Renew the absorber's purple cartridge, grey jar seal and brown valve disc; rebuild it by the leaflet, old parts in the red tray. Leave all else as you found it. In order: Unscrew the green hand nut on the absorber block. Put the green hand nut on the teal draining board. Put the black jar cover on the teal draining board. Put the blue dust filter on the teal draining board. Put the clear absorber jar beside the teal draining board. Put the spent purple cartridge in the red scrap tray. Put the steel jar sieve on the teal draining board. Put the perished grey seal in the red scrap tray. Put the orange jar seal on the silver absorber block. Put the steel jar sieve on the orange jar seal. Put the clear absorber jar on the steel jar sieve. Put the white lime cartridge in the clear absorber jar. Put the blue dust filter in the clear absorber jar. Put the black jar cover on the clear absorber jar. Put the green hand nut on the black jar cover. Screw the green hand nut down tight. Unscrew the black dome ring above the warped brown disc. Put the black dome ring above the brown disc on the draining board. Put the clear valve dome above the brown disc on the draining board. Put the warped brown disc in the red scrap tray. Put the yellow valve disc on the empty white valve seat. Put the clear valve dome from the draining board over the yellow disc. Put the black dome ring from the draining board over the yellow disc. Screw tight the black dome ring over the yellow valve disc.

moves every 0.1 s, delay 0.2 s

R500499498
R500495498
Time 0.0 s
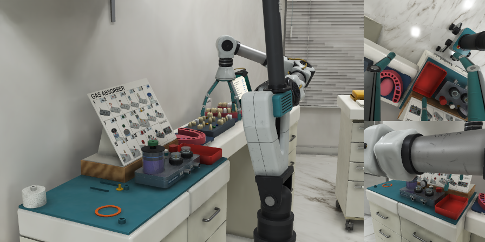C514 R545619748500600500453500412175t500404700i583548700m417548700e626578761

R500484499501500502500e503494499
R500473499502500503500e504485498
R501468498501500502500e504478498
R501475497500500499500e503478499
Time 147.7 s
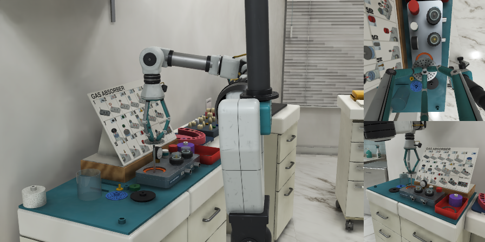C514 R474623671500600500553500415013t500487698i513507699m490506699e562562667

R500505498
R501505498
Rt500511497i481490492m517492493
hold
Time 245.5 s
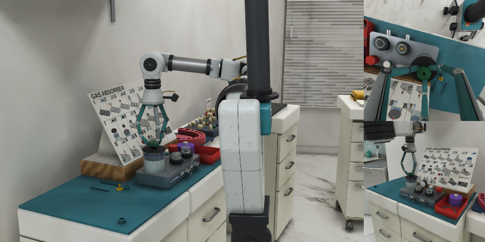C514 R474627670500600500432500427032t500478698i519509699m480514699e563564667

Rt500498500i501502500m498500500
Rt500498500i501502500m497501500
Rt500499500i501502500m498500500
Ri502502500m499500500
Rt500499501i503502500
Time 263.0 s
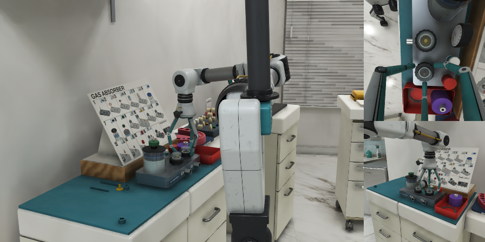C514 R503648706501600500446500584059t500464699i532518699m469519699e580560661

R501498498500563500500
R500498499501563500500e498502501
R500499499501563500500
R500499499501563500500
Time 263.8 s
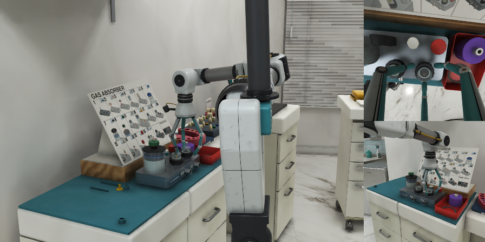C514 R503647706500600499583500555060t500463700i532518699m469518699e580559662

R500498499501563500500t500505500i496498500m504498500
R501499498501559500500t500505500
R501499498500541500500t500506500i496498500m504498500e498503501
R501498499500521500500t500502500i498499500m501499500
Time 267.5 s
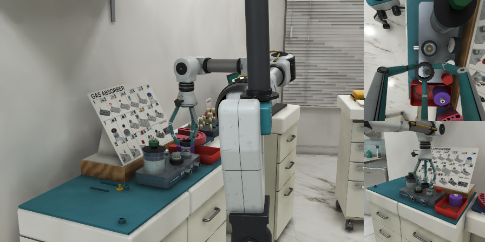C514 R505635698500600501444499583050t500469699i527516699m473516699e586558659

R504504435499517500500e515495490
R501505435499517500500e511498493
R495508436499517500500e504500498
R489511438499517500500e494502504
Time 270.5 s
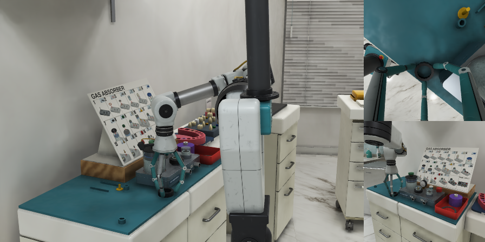C514 R485662641500600499525500597057t500465699i530518699m470517699e567565666

Rm499501500
Ri501500500m499501500
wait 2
R501490498
R502480498500501500500
R510472497501505500500
R519469496500509500500t500502500i498499500m502499500
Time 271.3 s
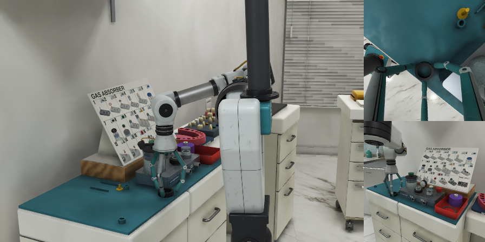C514 R485660641500600499525500597061t500463699i532518699m468519699e567565666

R528464501500511500500t500504500i496498500m504498500e537487486
R532459510500512500500t500501500i498499500m502499500
R532460525500512500500t500507499i491495498m509495498
R529466538500512499500t500501500i498499500m502499500
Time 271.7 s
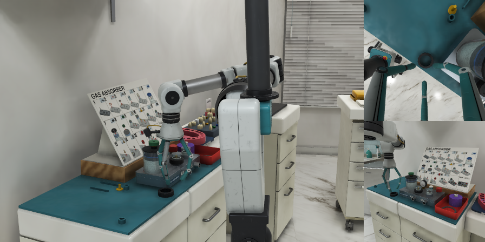C514 R492649641500600500535500594055t500466699i529517699m470517699e575561663

R524475549500512499500t500507499i491495499m509495499
R520484555500512499500t500498501i503502501m497502501e520495488
R516491559500513500500e513499492
R513496560500513500500
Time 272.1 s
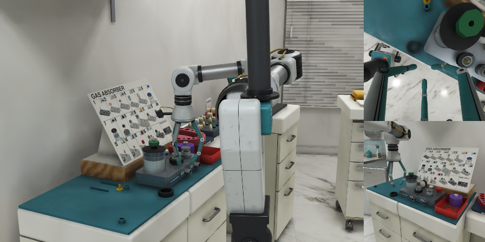C514 R502638655500600500549500587042t500471698i523513698m477514698e589556656

R509498561501512500500
R505498561501512500500
R501498559501512500500
R498498556501512500500e481509512
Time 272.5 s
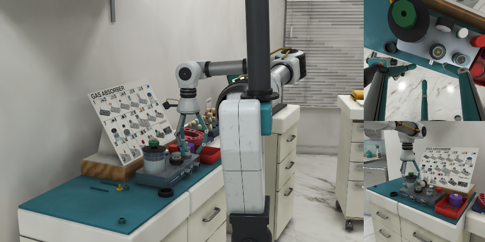C514 R506637678500600499562501578051t500468700i527516699m473516699e592555655

R496499550501512500500
R495499542501512500500
R496500532501513499500
R496500522502512499500
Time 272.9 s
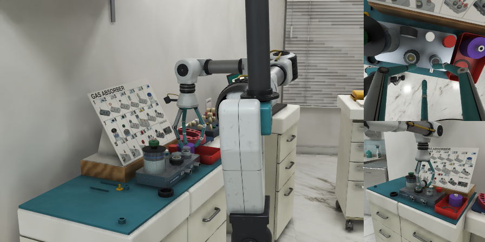C514 R505636698500600498573501568051t500468700i527516699m472516699e586557658

R498500512502508500500
R499499504
hold
hold
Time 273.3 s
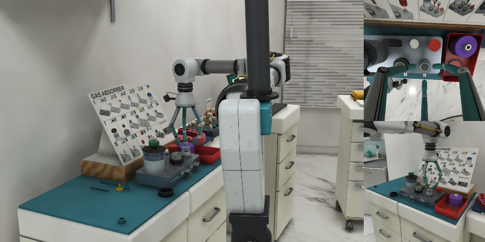C514 R503637706500600499582500558051t500468700i527516699m472516699e581559661

R500498499500500500500
hold
hold
hold
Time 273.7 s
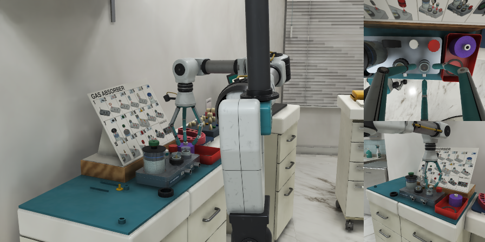C514 R503637706500600500582500558051t500468700i527516699m472516699e581559661

R501508498500502500500
R501516498500504500500t500503500i498499500m501499500
R501519498t500505500i496498500m503498500
R501516498t500505500
R501509498t500505500i497498500m503498500
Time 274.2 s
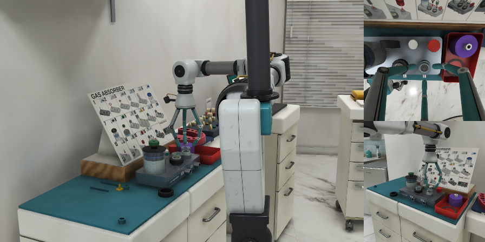C514 R503640706500600499583500556050t500468700i527516699m473516699e580559661

Rt500505500i497498500m503498500
Rt500505500i497498500m503498500
Rt500505500i497498501m503498501
Rt500499500i501500501m503498501
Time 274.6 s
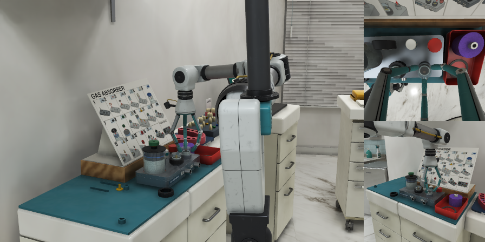C514 R503644706500600499584500555039t500476700i523513699m476514699e580559661

Rt500499500i501500500m504498500
Rt500505498i494496498m504497498
Rt500511497i489494496m509495496
Rt500509498i490495497m507496497
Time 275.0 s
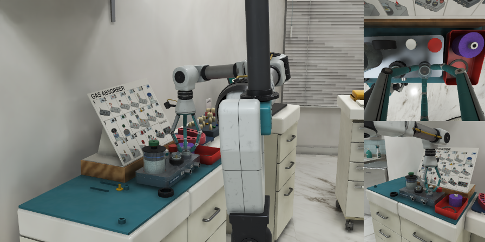C514 R503644706500600499584500555037t500476700i523513700m479512700e580559661

Rt500508498i490494497m510494497
hold
hold
Rm510495497
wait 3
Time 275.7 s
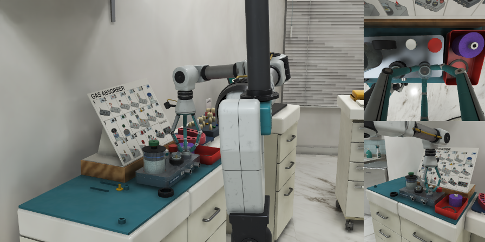C514 R503644706500600499584500555034t500478699i521513699m480512699e580559661

R500491499
R500483499
R501476499
R500474497
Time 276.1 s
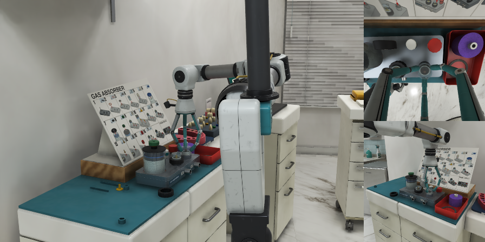C514 R503643706500600499584500555034t500479699i522513699m480512699e580559661

R498471490500499500500e501503500
R495467481500497500500
R491464469500496500500
R488463458500496500500i489495497
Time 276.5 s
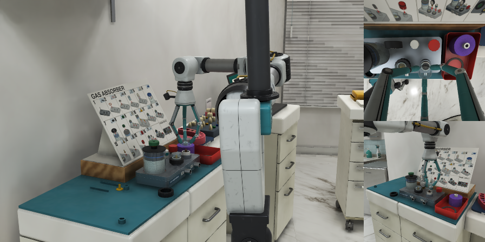C514 R503634705500600499583500555034t500479699i522513699m480512699e581559661

R485466449500496500500
R484470445500496500500
R483476442500496500500t500509498i488494497m511494497
R482483440499495500500e492505504
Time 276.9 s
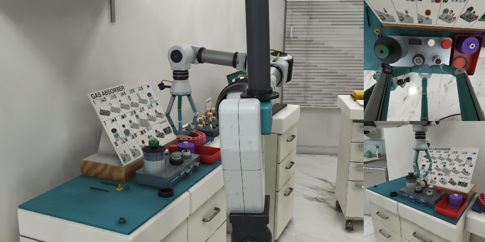C514 R498622690500600500580500560034t500479699i521513699m480512699e582558660

R481491438499495500500i488493497
R481498437499495500500t500509498i486492496m513493496
R482507438499496500500t500508498i488493496m512494497
R483516440499496499500t500507498i489494497m510495497
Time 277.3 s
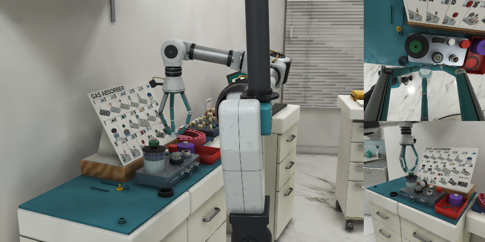C514 R492616668500600500577500564034t500479699i521513699m480512699e580559661

R484525444499496500500
R485532448499496500500
R487540453499496500500
R489545457499496500500
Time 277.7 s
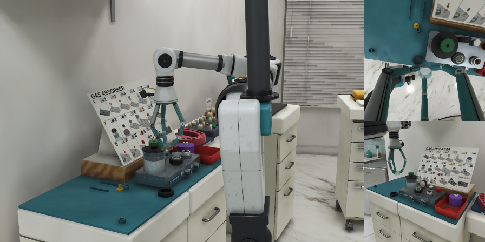C514 R486623647500600500573500568034t500479699i521513699m480513699e573561664

R490549464500495500500
R492550469500495501500
R494546476500495501500t500509498i487492496m513494497
R496540482499496501500t500510497i485492495m514493496
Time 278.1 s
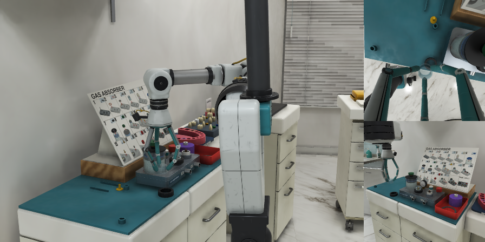C514 R482640633501600500569499572034t500479699i521513699m480513699e564565667

R497533487499496501500i485491495m515492496
R498526491500496500500
R500519494
R500512497i485492495
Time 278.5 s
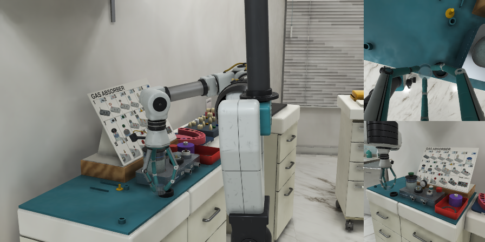C514 R480655627500600500565500576033t500480699i521513699m480513699e558569668

R501508499500500501500
R500505499
hold
hold
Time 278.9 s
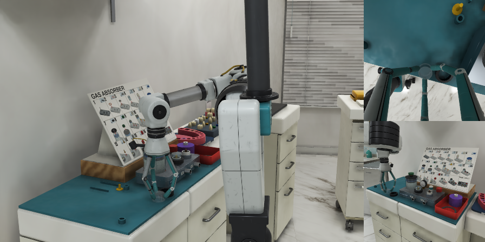C514 R480660626500600500564500577033t500480699i521513699m480513699e555571668

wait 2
Rt500505499i492496498m507496498
R501499499t500499500i500500501m500500501
Ri501500500m499500500
Rt500499500i501501500m499501500
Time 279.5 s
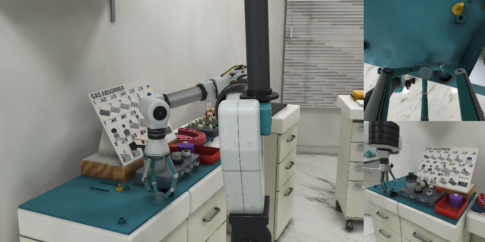C514 R479660626500600500564500577034t500479699i521514699m479513699e556571668

Rt500498499i502501499m498501499
Rt500497500m498502500
Rt500492500i505502500m495503500
Rt500493501i503501500m496502500
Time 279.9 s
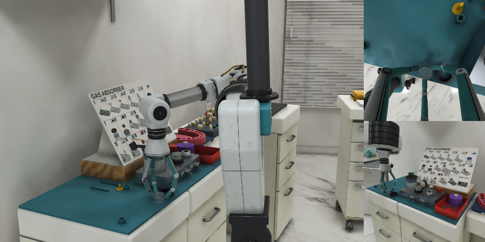C514 R480660626500600500564500577039t500477699i523515699m477514699e556570668

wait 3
Rm500499500
hold
hold
R501487498
R503477499500501500500
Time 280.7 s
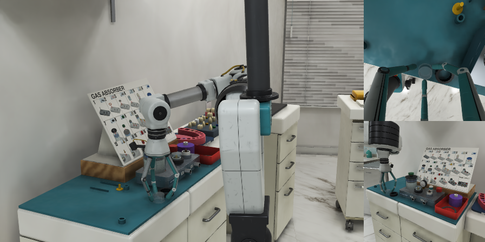C514 R480660626500600500564500577049t500469699i527516699m473516699e556570668

R513473501500508500500
R525477504500515500500t500503500i498498500m502499500
R536479513500520500500t500508500i493496500m507496500e548475487
R541477524500522500500t500512500i490494500m510494500e560471481
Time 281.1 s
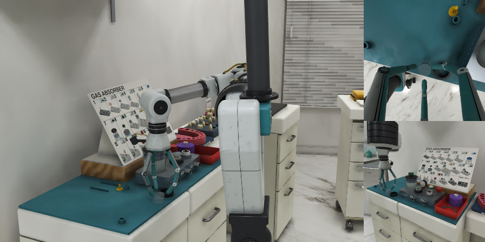C514 R481655626500600500566500575049t500469699i527516699m473516699e558568668

R539477535500522500500t500512500i490494500m510494500
R535477543500522500500t500502500i498499500m502499500
R528480549500522499500t500506498i493496498m508496498
R523481553500522499500t500503500i497498500m504498500
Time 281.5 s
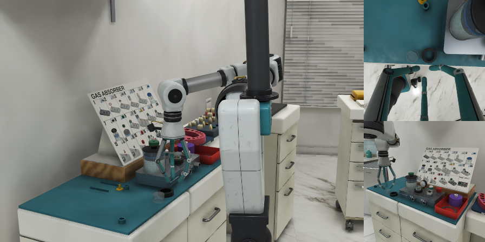C514 R494647635500600500583500555026t500481700i517510699m483510699e577559662

R519483556500522499500t500503499i497498499m504498499e524490485
R515484558500522500500t500505499i494496498m506496498e517494489
R512486559501522500500t500500501i500500501m500499500e508499495
R509488559501522500500t500503499i496498499m504497499e501500499
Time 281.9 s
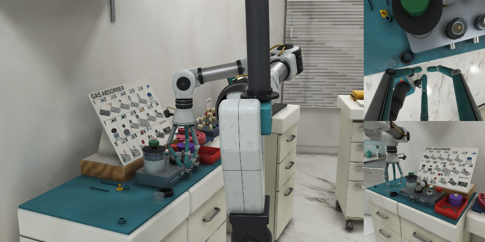C514 R503640654500600499595500530016t500486699i513507699m488507699e590552655

R506491560501522500500t500497501i503502502m497502502e494503504
R504493560501522500500
R501495559501522500500
R499497555501523500500
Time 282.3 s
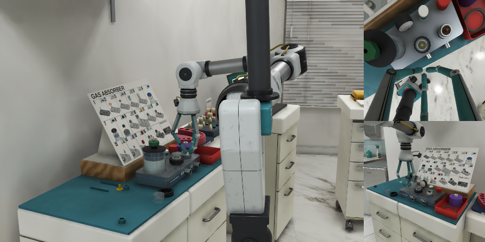C514 R506636676500600499600500503010t500488698i510506698m491505698e592551654

R496500548501522500500
R495502540501522500500
R495504530501522499500
R495503521501521499500
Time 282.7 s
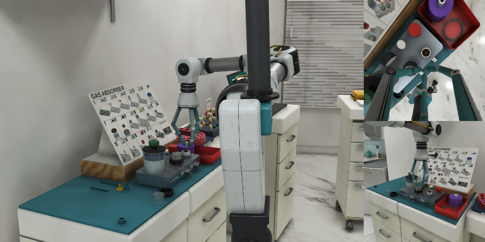C514 R505635696500600499597500475016t500486699i512507699m488507699e586553658

R496502512501514500500
R499500504501507500500
hold
R501498498
